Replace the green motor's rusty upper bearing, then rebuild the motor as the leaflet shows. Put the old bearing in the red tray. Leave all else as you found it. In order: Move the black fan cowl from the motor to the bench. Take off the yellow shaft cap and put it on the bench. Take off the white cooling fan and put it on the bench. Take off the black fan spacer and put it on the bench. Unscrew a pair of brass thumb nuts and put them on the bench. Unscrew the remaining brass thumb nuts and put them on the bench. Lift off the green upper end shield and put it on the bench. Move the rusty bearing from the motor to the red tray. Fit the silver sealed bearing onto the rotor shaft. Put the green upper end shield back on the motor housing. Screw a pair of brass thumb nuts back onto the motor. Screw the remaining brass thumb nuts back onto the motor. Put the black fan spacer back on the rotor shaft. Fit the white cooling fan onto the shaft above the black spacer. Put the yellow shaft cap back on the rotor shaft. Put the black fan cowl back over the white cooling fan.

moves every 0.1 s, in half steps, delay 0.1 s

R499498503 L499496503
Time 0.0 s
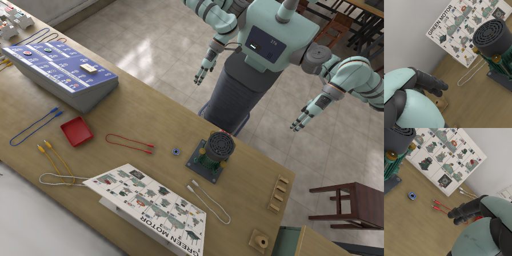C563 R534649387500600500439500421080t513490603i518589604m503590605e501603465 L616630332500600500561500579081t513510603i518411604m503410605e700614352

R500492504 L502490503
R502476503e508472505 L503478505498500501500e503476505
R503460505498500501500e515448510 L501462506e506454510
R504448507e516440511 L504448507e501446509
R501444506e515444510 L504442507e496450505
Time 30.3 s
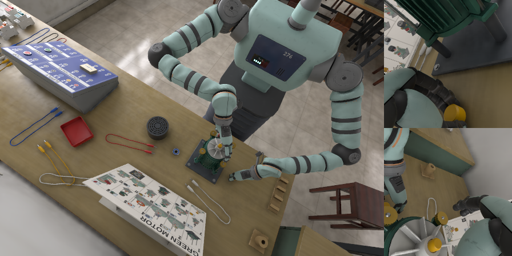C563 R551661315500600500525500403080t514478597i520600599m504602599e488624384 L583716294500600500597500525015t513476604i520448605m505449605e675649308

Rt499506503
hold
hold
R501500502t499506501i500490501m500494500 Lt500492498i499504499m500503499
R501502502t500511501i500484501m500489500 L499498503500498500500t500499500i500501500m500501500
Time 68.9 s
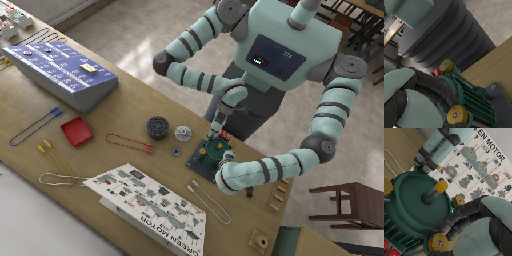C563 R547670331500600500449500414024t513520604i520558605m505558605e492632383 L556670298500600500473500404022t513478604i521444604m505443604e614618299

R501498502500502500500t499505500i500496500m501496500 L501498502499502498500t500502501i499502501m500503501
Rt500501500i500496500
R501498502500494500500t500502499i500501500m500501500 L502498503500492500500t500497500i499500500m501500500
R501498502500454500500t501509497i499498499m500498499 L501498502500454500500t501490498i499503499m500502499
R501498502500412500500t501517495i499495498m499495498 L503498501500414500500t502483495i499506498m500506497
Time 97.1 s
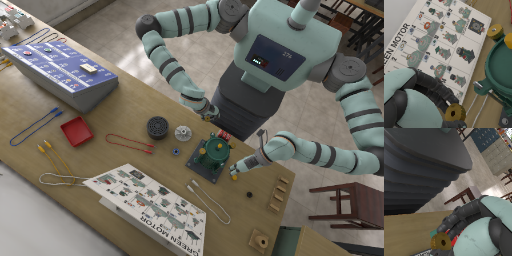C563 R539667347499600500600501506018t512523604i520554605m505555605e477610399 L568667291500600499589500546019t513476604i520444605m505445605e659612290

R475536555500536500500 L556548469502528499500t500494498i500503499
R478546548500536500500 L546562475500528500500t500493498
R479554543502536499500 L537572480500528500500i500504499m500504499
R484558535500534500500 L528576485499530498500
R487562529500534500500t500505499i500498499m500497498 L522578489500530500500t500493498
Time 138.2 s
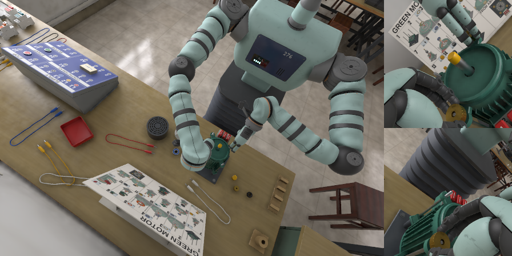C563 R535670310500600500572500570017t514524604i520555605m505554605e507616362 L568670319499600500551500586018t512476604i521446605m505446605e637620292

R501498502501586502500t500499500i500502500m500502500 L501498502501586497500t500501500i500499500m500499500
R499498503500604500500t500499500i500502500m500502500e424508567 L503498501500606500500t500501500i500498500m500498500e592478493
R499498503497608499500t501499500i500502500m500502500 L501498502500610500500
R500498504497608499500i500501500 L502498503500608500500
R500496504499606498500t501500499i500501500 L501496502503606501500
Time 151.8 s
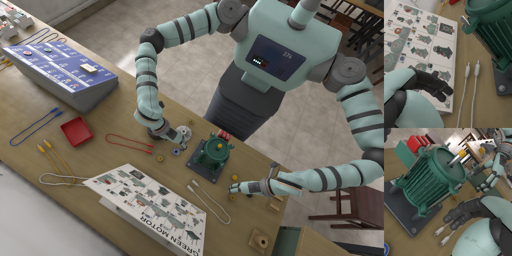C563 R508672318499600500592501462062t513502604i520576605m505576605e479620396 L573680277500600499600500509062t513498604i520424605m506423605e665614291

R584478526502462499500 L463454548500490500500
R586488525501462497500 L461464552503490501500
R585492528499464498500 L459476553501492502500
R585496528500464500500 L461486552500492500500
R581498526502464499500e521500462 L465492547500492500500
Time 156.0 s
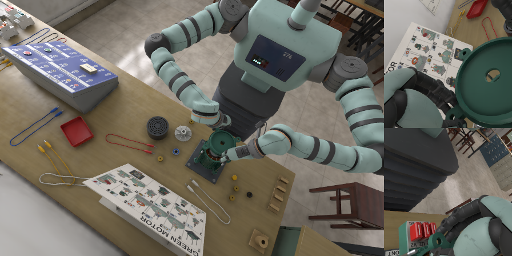C563 R548657330500600500597500524013t513525604i520551605m506551605e486614382 L555657299500600500597500525013t514475604i521449606m506449605e650604289

Rt503515495i498491497m499493497
R503496501t503518494i498489496m499491496
R512496500500504500500 L507498500499504498500
R521496499500508500500 L513496499500508500500
R533496496500512500500 L521496496500512500500
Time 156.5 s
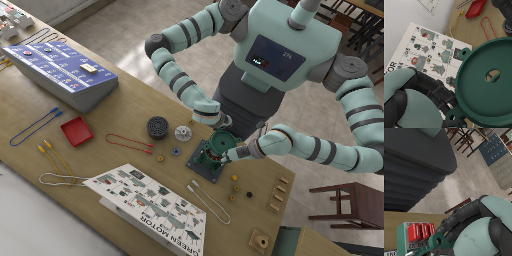C563 R549657330500600500597500522013t512525604i520551605m505551605e486614381 L556657298500600499597500523013t514475604i521449606m505449605e650603289

R545496496500514500500 L527498495500516500500t500482494
R555496495500518500500 L534498494500520500500
R561496493498522501500 L539496491500522500500
R568498492497524499500 L543496490500524500500
R573498489499526498500 L544496492500524500500
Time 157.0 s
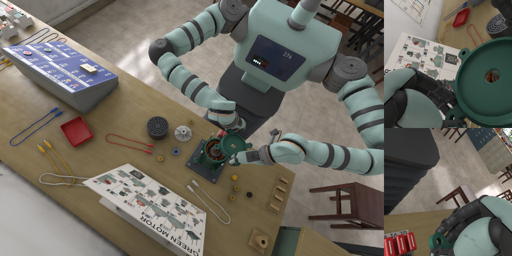C563 R563657328499600500600501506013t512525604i520551605m505551605e490614377 L565657296500600500600500506013t513475604i521449606m505449605e659603289

R574496488499526498500 L544496492500526500500
R573496489500526500500 L544496492499526498500
R573496489500528500500 L544496492499526498500
R574498488497528499500 L545498494502528499500
R573500486497526499500 L545500494502528499500
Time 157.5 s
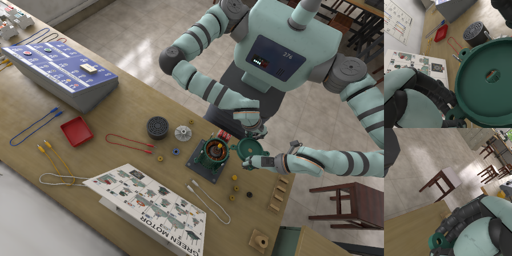C563 R584657324499600501598501481013t512525604i520551605m505551605e499612367 L577657292500600499598500481013t513475604i521449606m505449605e671602292

R572504487499526498500 L544504495499526498500
R569510486499528498500 L542512496499526498500
R566518486499528498500 L540518497499526498500e519508507
R562526486497526499500 L537526499500526500500e513512506
R556534487497524499500 L532534499500524500500
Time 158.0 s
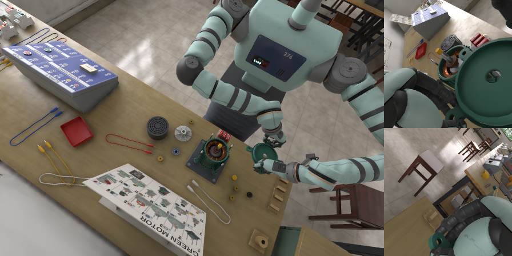C563 R603661319500600501590501457013t512525604i520551605m505551605e513611357 L589661290500600499590500457013t513475604i521449606m505449605e678604295

R548542490500518500500 L531542500499518498500
R538548493500512500500 L528548500499512498500
R527554495497506499500 L524552497
R520558498 L520554498
R514558501t505518494 L514556501t499483494i497510496m500507497
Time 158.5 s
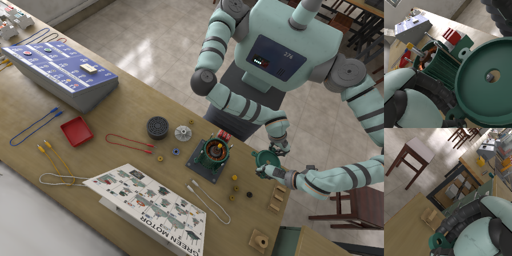C563 R615675316500600501585501447013t512525604i520551605m505551605e526619354 L597675289500600500585500447013t513475604i521449606m505449605e682611297

R510560501 L512558500
R507560503 L508558502
R503562505 L504558502
R500562504 L503560501
R500562504 L501558502e485534502
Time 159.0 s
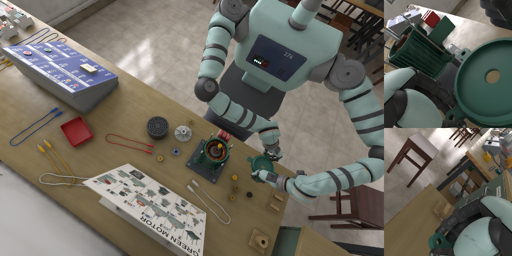C563 R617693316500600500585500447013t513525604i520551605m505551605e531630356 L600693289500600500585500447013t513475604i519449606m505449605e681621298

R499558503 L499554503e485530502
R499554505 L499550503
R499546505 L499544503
R500538504 L499536503
R499528503 L499526503
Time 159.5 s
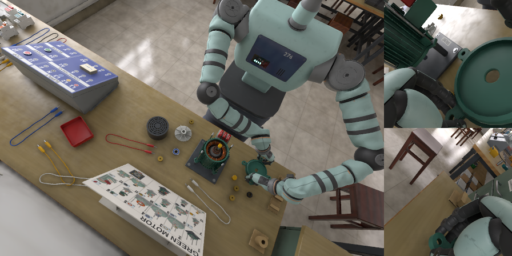C563 R617708316500600500585500447013t512525604i520551605m505551605e535640360 L600708289500600500585500447013t513475604i519449606m505449605e678630299

R499522505 L499518503
R499518505 L499516503
R499514503 L499514503
R499512503 L501510502
R499510503 L501508502
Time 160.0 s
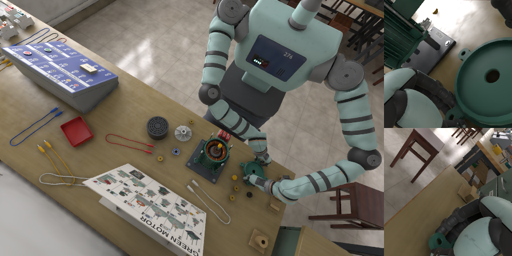C563 R617714316500600500585500447013t512525604i520551605m505551605e538643361 L600714288500600500585500447013t513475604i519449606m505449605e676635301

R499506503e505512509 L499504503
hold
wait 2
Lt498483494i499510496
hold
L498496504
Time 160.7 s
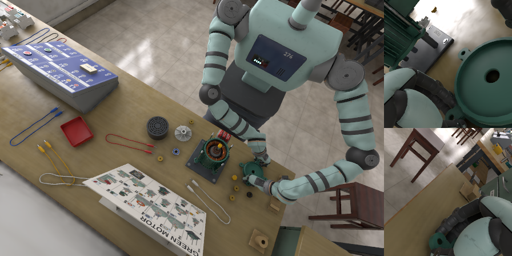C563 R617716316500600500585500447013t512525604i520551605m505551605e538645362 L600716289500600500585500447013t513475604i519449605m505449605e675636301

hold
R498498504 L498496501
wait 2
Rt504514496i498492498m500494498 Lt499487496i499508498m500505498
Rt501505499i499497499m500498499 Lt499496499i500503499m500502499
Rt500499500i500501500m500501500 Lt500501500i500499500m500499500
Rt500499500m500501500 Lt500501500m500499500
R499486503t500498500i500501500m500502500 L499488503t500502500i500498500m500498500
R499470503500502500500t500498500i500502500m500502500 L499478503t499502500i500498500m500498500
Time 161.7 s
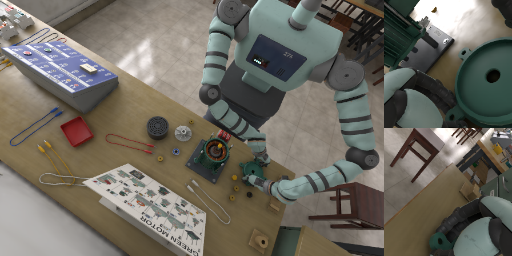C563 R617715316500600500585500447016t512523604i520553606m505553605e538645363 L600715289500600499585500447017t513477604i519447606m505447605e675636301

R498448504500506500500t501495500i500507500m500506500 L499466503500496500500t499505500i500493500m500494500
R498430504500508500500t501490500i500512500m500511500 L498456504500492500500t500510500i500488500m500489500
R493416504500512500500t501485500i500516500m500515500 L498444504500488500500t500515500i500485500m500485500
R488404507500514500500t500484500i500516500m500517500 L496434505500484500500t500517500i500483500m500483500
R480400510500514500500t500489500 L494428509500482500500t500518500i500483500m500482500e518448491
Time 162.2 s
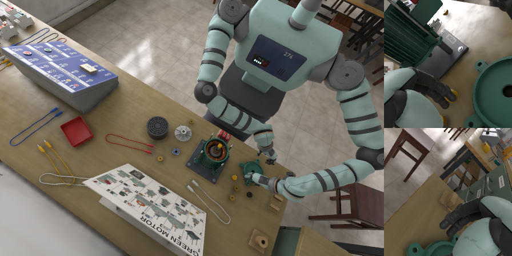C563 R616698316500600500580500440043t513511605i520567606m505566605e532639360 L599704289500600499588499453044t513489605i520433606m505433606e679629300

R474400511500516500500 L489422509500480500500t500514500i500486500m500485500
R466402514500516500500 L483422510502480499500
R458406516500514500500 L478422513503480501500
R449412517503514501500 L475426517501480502500
R441418519503516501500 L470430520500480500500
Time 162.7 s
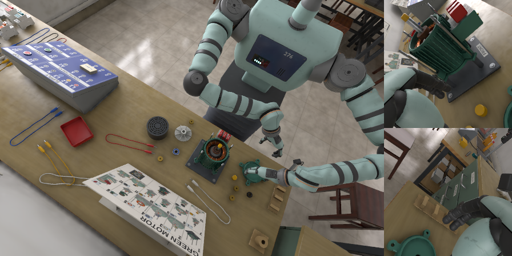C563 R607671319500600499571499429060t513503605i520575606m505576605e520626358 L595683291500600499596500471077t513506605i520416606m505416606e683615298

R435424523501516502500 L462434523500480500500
R427430526501514502500 L456438527500480500500
R422436526502514499500 L448444529500480500500
R418444526502516499500 L444450531500480500500
R413452529503516501500 L442458535501480502500
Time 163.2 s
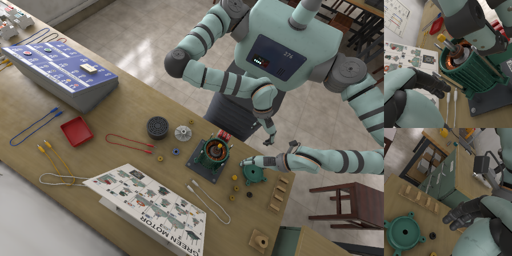C563 R587652325501600499559499419060t513503605i520575606m505576605e503611364 L583667297501600499600499490078t513506605i520416606m505416606e678606295

R409458532501514502500 L438466537501480502500
R408464530501514502500 L436472537500480500500
R406468531503516501500 L432478539500480500500
R405474532503516501500 L432486539501478502500
R402478531501516502500 L433492540501478502500
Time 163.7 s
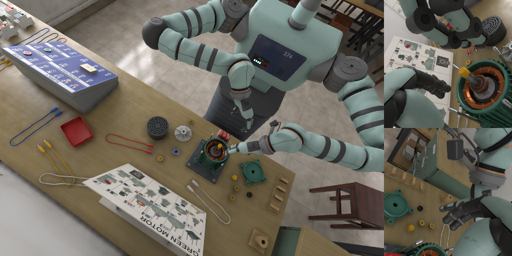C563 R562642333500600500547499412060t513503605i520575606m505576605e485601382 L565659307501600500600499510078t513506605i520416606m505416606e661606290

R402482531501516502500 L438494537500482500500
R402486531503514501500 L447498532498484501500
R405490532502514499500 L466514521498490501500
R406492531500516500500 L487530510500496500500
R416494527501514502500 L499540503
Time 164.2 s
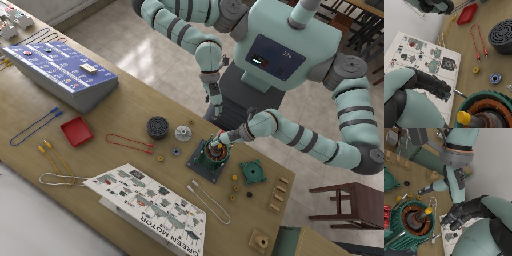C563 R534639341501600500533499406060t513503605i520575606m505576605e473595412 L551662314501600499597499524078t513506605i520416606m505416606e642609289

R429496522501512502500 L503540501
R445498517501510502500 L504534500
R463498513501506502500 L504526500
R483496506 L503512501
hold
